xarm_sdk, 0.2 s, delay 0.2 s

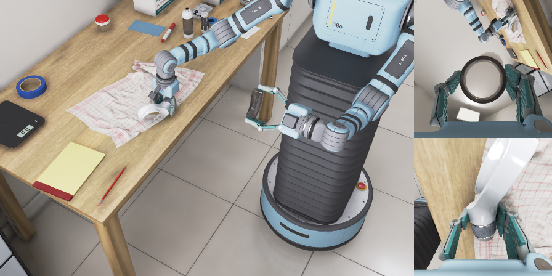R 372 -539 776, -3 -13 -99, -3 -99 13, 50. L 480 -123 1073, -9 -100 -4, 58 -1 -81, 85. Camera 1335 249 1946, -57 -36 -74, -51 86 -2
right.set_servo_cartesian([372.3, -539.2, 776.0, 172.5, 1.6, -2.0])
right.set_gripper_position(354)
left.set_servo_cartesian([480.2, -122.6, 1072.8, -93.0, 35.3, 173.4])
left.set_gripper_position(599)

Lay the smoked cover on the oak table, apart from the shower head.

right.set_servo_cartesian([372.3, -538.8, 774.3, 172.5, 1.5, -2.0])
right.set_gripper_position(289)
left.set_servo_cartesian([480.1, -122.4, 1073.0, -92.9, 35.4, 173.5])
left.set_gripper_position(534)
